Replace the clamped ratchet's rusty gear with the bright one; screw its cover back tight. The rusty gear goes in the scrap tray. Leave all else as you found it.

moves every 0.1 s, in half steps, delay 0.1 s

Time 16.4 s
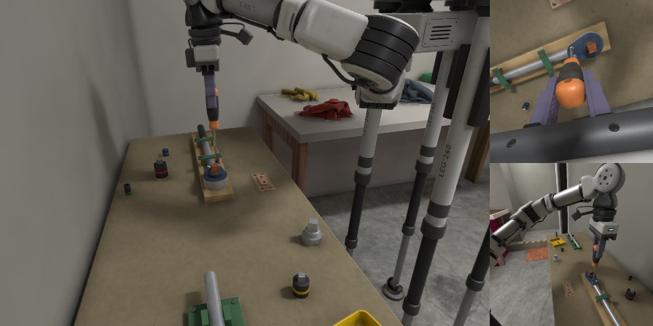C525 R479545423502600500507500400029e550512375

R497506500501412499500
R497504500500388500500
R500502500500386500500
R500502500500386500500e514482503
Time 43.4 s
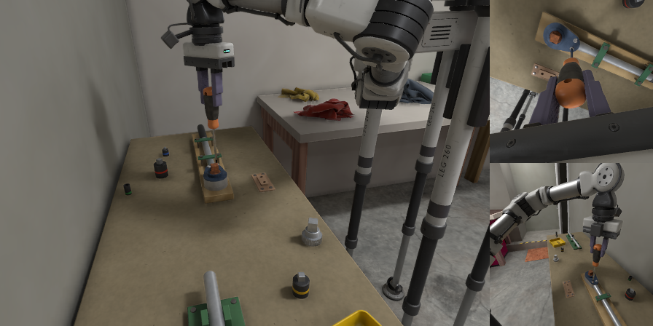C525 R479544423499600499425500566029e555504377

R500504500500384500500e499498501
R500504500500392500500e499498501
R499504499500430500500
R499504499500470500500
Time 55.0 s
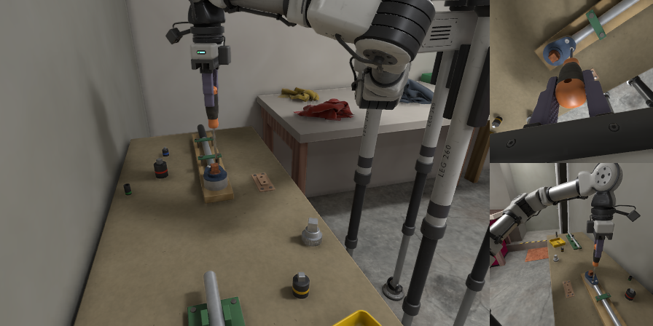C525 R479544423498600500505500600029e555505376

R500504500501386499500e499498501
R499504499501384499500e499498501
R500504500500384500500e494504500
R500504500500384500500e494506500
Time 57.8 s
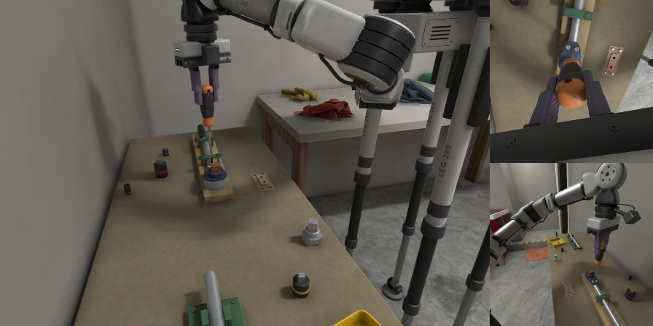C525 R476543423499600501588500548029e549513375

R497498500500618500500e497496503
R497500500500618500500e492504503
R496498499500618500500e496494504
R496500499500618500500e494498503
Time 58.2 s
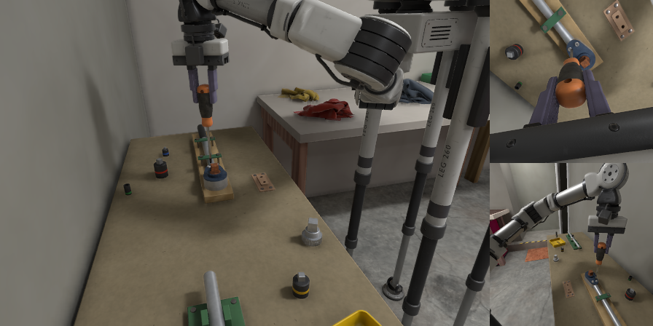C525 R476543423501600502594500466029e548513375

R496500499499618501500e499490504
R496500499499618501500e494498503
R496500499500612500500e496496504
R497506500500584500500
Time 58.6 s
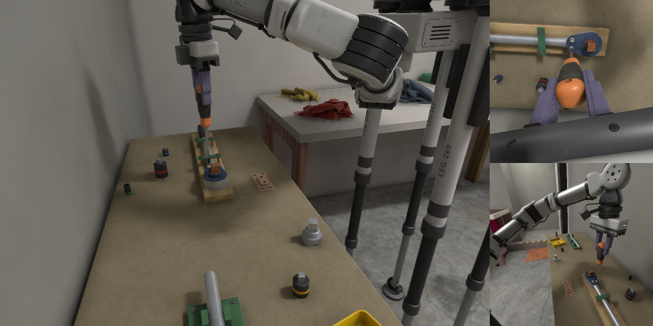C525 R475543422501600501547500412029e547512376

R500510500500550500500
R500508500500522500500
hold
hold
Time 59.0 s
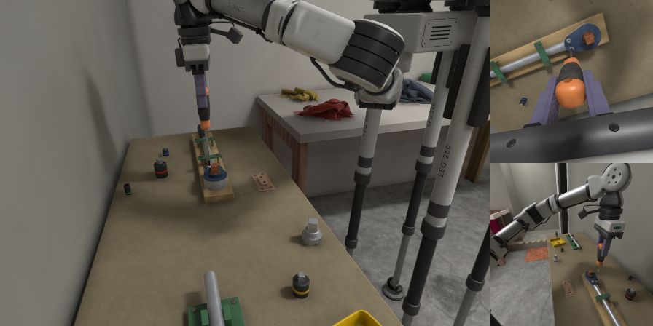C525 R474544422502600501507500400029e546514376

hold
R500502500
R500504500
R500508500e503498500
R500512500e504498499
hold
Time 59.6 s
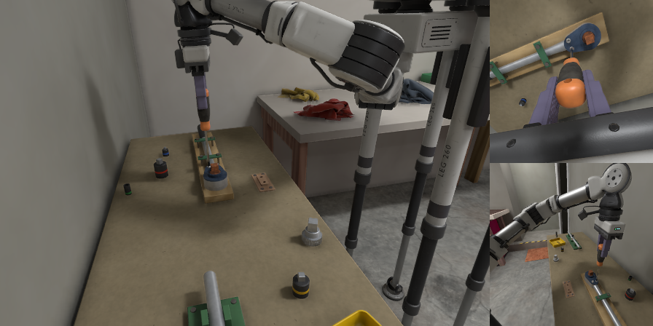C525 R474545422502600500507500400029e546514376

hold
hold
R497510500501456499500
R497508500500412500500
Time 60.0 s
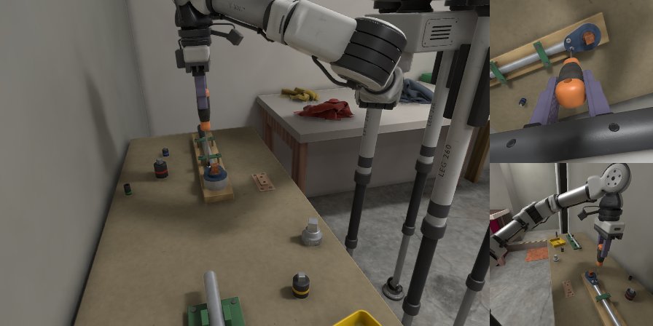C525 R474545422502600500507500400029e546513376

R499504501500388500500
R499504501500386500500
R497504500500384500500
R499504499501384501500e514482503
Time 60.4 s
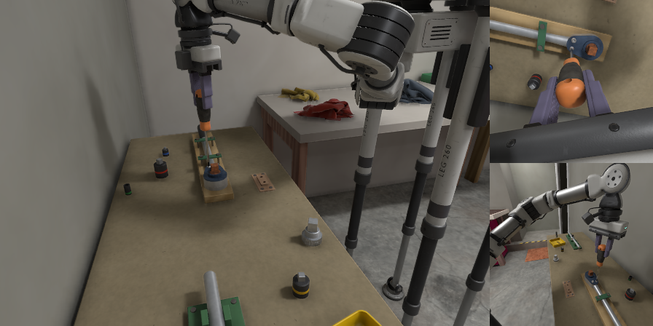C525 R474545422502600501561500421029e549507377

R499504499501384501500e507502496
R497504500500386500500e504504496
R497504500500386500500e503504497
R499504501500384500500e504498499
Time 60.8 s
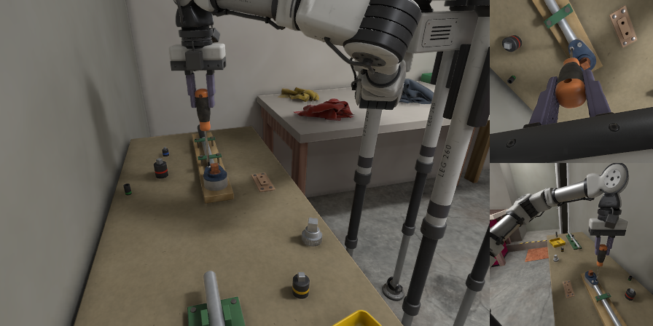C525 R474545422500600502600500500029e551505378

R499504499501384501500e501508496
R499504499501384501500e504498499
R499504499500384500500e501502499
R497504500500384500500e500500500
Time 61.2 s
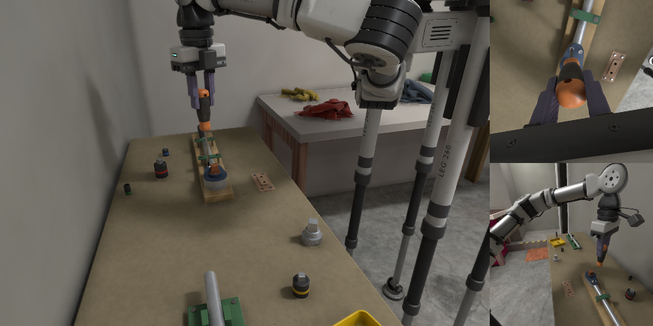C525 R474545422499600501569500572029e552505377

R499504499500386500500e497508497
R499504499500386500500e500498500
R500504500499384501500e500500500
R500504500499384501500e500494503
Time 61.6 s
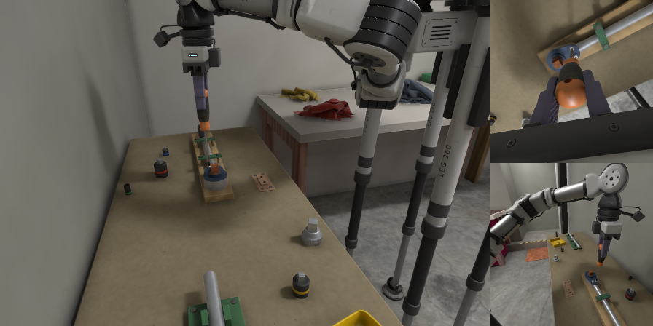C525 R474545422499600500496500600029e551505377

R499504499500386500500e499500501
R499504499500386500500e500496503
R500504500500384500500e496502501
R500504500500384500500e499496501
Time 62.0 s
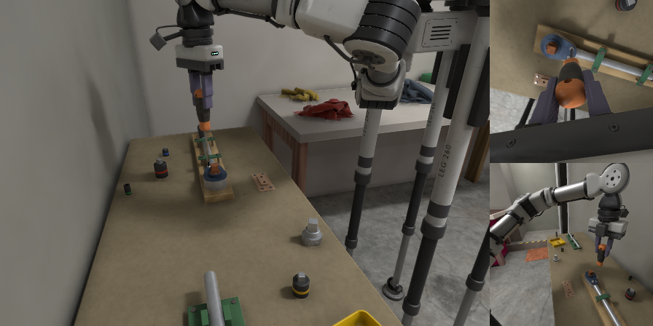C525 R474545422499600499425500566029e551504378

R500504500500386500500e496500501
R500504500500392500500
R499504499500430500500
R499504499500470500500
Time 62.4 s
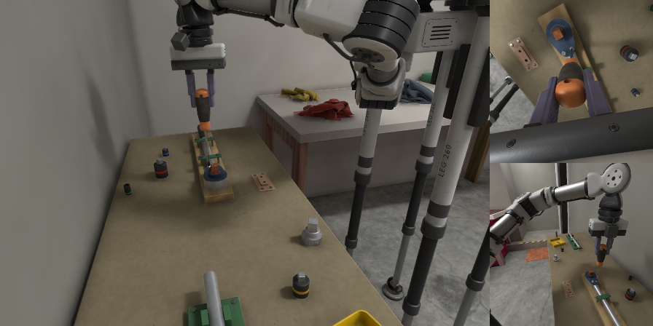C525 R474545422500600498400500502029e551503379

hold
hold
R499496499500516500500e494510497
R499492499500536500500
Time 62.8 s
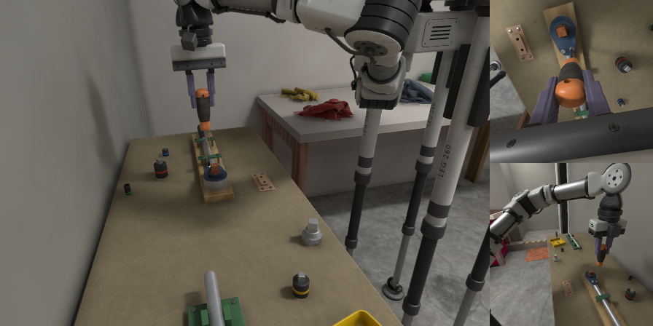C525 R474545422501600498402500480029e551502379

R500492500500570500500
R499494501499598501500
R500498500499614501500
R500500500500616500500
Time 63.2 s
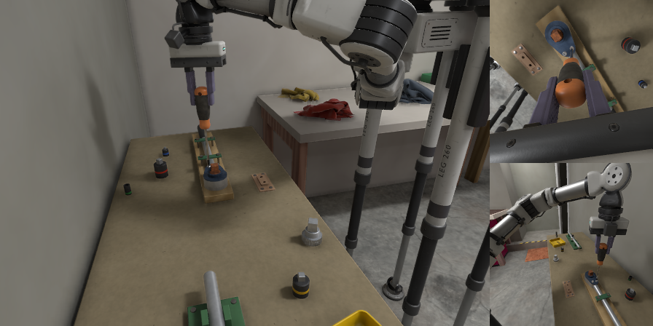C525 R474543422500600498403500525029e549506378

R500500500500618500500
R499500501500618500500e493518496
R499500501500618500500e500506497
R500500500499618501500e504498499
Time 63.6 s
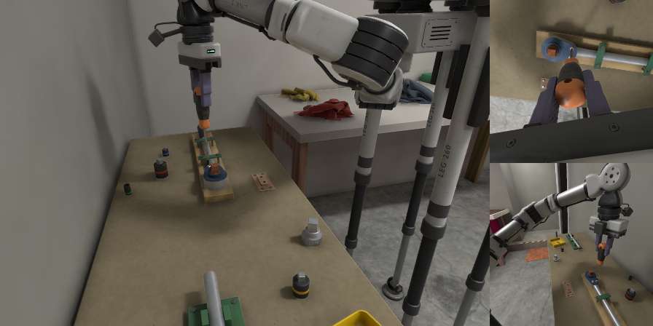C525 R474544422498600499453500588029e547513376

R500500500499618501500e500506497
R500500500500618500500e503498500
R500500500500618500500e500500500
R500500500500616500500e503496500
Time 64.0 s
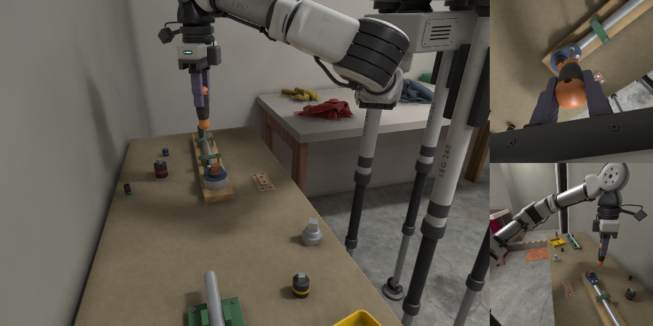C525 R474544422498600500534500594029e547513376

R501500501500618500500e497502500
R501500501500618500500e499498501
R500500500500618500500e497504500
R500500500499618501500e499498501
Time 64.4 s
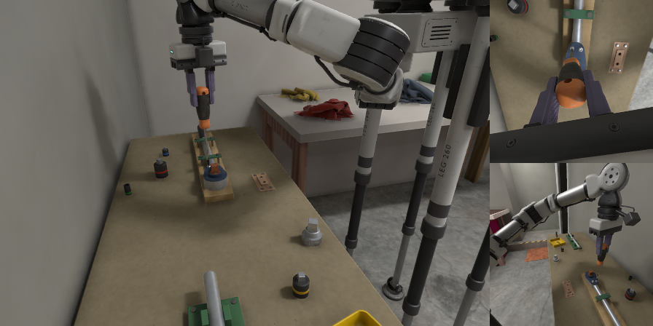C525 R474544422499600502593500538029e547513376

R500500500499618501500e496502501
R501500501500618500500e500494503
R500500500500618500500e496500501
R501500499500618500500e497494503
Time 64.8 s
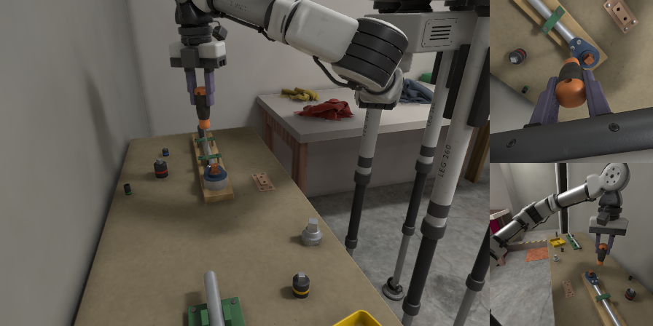C525 R474544422501600502590500456029e547513376

R501500499499618501500e496500501
R501498499499610501500e501492504
R500498500500572500500
hold
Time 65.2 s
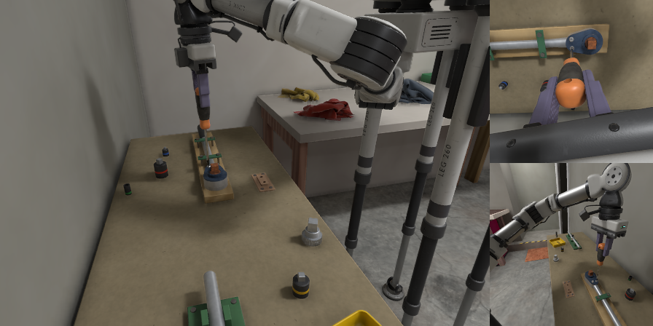C525 R474544422502600501530500404029e547512376

hold
hold
R500502500499512501500
R500504500500524500500
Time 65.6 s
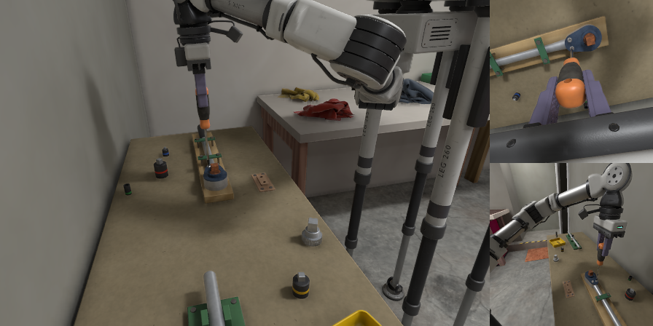C525 R474544422502600501518501402029e546512376

R500508500500518500500
R500510500500500500500
R500508500500456500500
R500504500500414500500e518468504
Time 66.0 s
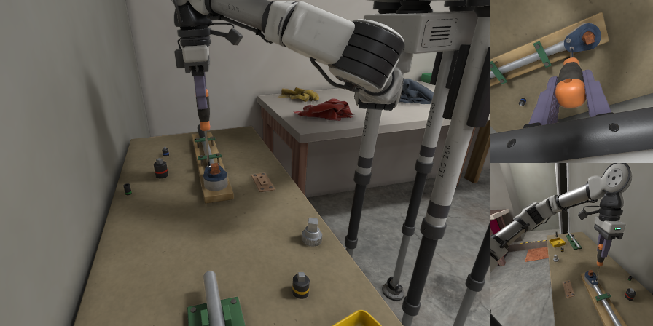C525 R474545422502600500508500400029e546514376

R499504501500390500500
R499504501500386500500
R499504501500386500500
R499504499500386500500e513486501
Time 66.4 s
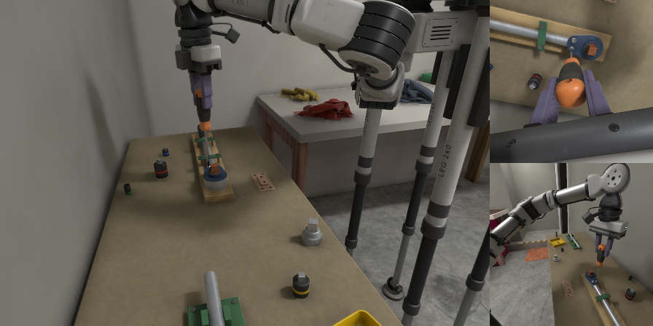C525 R474545422501600501569500428029e550507377

R499504499500384500500e504504496
R497504500500384500500e503504497
R499504501500384500500e503502497
R499504501500386500500e506500497
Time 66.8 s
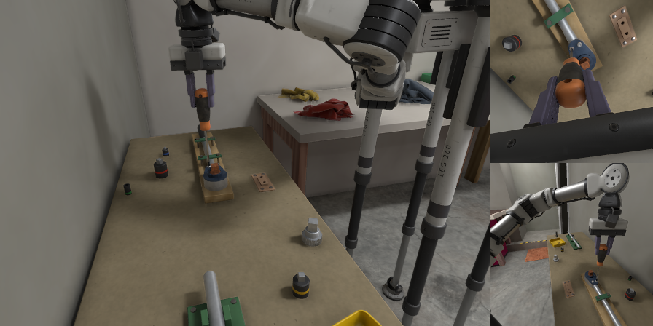C525 R474545422500600502600500500029e551505378

R499504499501386501500e501508496
R499504499501384501500e503504497
R499504499500384500500e500506497
R499504499500386500500e500498500
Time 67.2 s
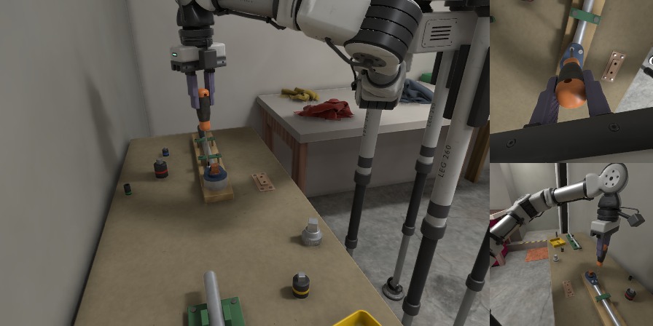C525 R474545422499600501569500572029e551505377

R499504499500386500500e497502500
R500504500500384500500e501494501
R500504500500384500500e499500501
R500504500500386500500e500494503
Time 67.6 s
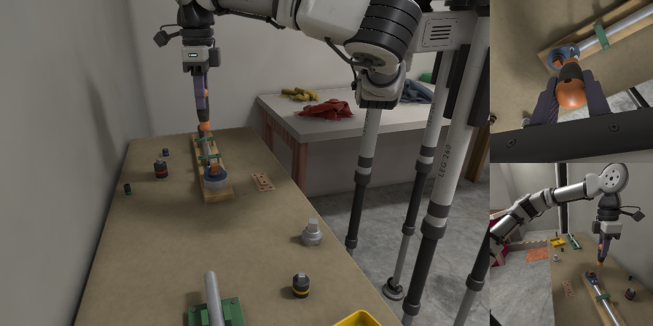C525 R474545422499600500506500600029e551505378

R499504499500386500500e497502500
R500504500500384500500e500496503
R500504500500384500500e496502501
R500504500500386500500e494506500
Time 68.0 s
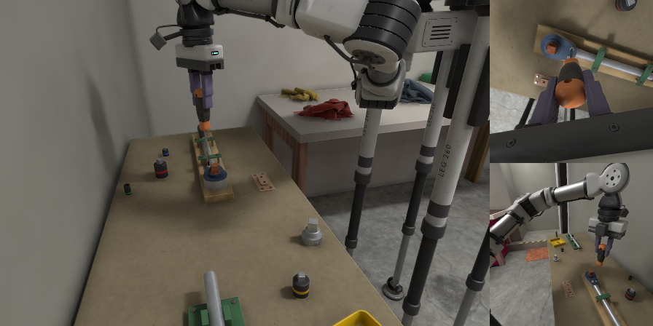C525 R474545422499600499432500573029e551504378

R499504499500386500500e494504500
R500504500500392500500
R500504500500430500500
R500504500500470500500
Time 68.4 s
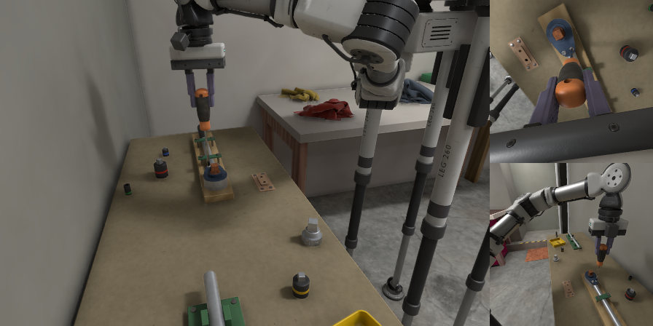C525 R474545422501600498400501493029e551503379

hold
hold
R499498499500516500500
R499492499500536500500
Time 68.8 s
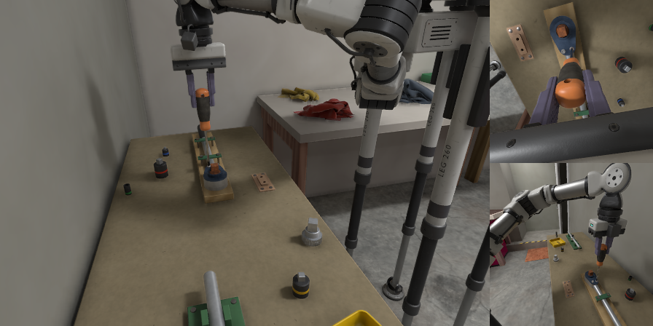C525 R474545422501600498402500479029e551502379

R499490499500570500500
R499494501499598501500
R500500500499614501500e480546486
R500500500500618500500
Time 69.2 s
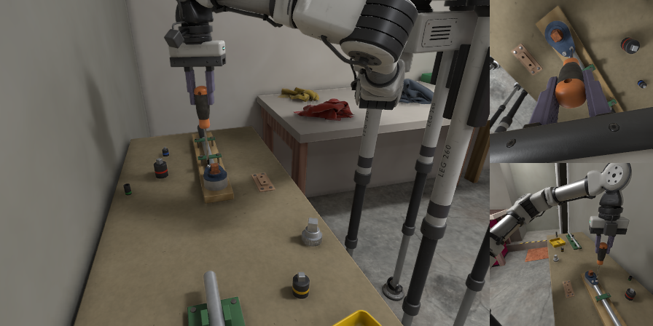C525 R474543422500600498403500524029e550506378

R500500500500618500500
R499500501500618500500e497510497
R500500500499618501500e501502499
R500498500499616501500e506494500
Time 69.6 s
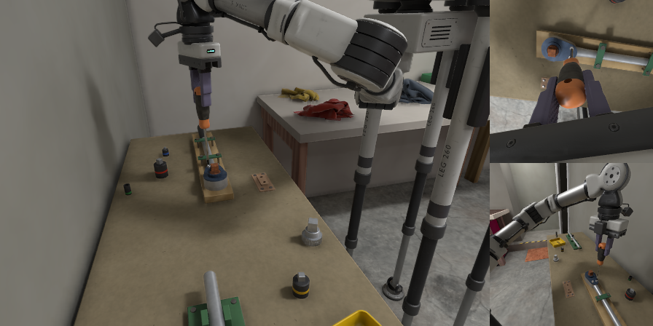C525 R474543422499600499444500583029e547513376

R501500501500618500500e501502499
R500500500500618500500e503498500
R499500501500618500500e499504499
R500500500500618500500e500498500
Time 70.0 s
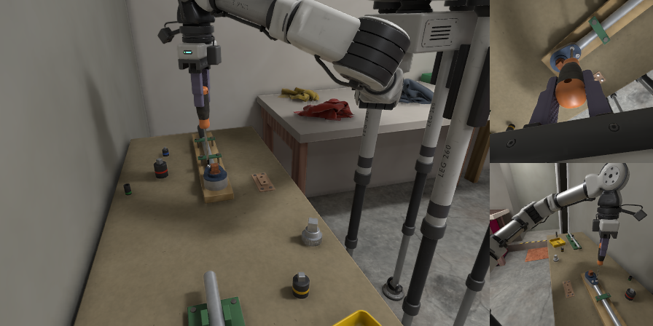C525 R474543422498600500534500594029e548513376

R501500501500618500500e497502500
R501500501500618500500e501496501
R500500500500618500500e497504500
R500500500499618501500e499498501
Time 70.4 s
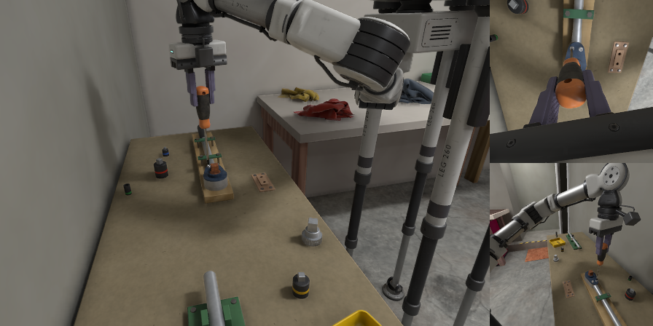C525 R474543422499600502593500538029e547513376

R500500500499618501500e496502501
R500500500500618500500e500494503
R500500500500618500500e496500501
R501500499500618500500e499496501
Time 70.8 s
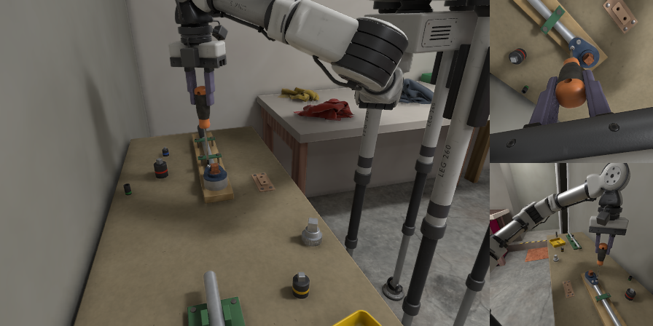C525 R474543422501600502590500456029e547513376

R503498500499618501500e496500501
R501500499499610501500e501492504
R500500500500572500500
hold
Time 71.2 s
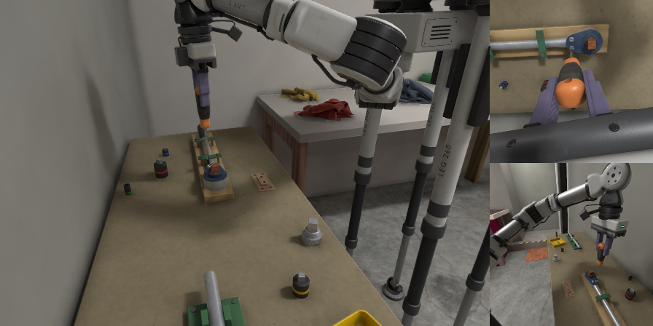C525 R474543422502600501529500404029e547512376

hold
hold
R500500500500512500500
R500502500500522500500
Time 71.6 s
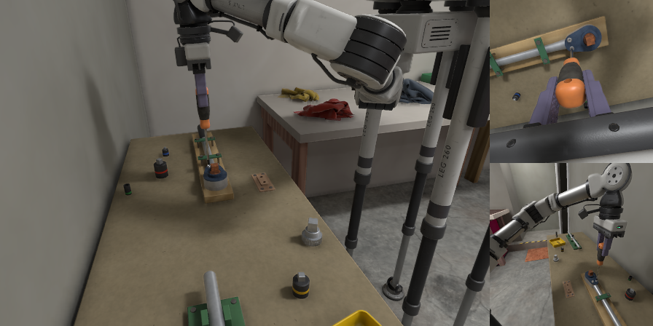C525 R474543422502600501517501402029e546512376

R500506500500518500500
R500510500500500500500
R500508500500458500500
R499504501500414500500e518468504
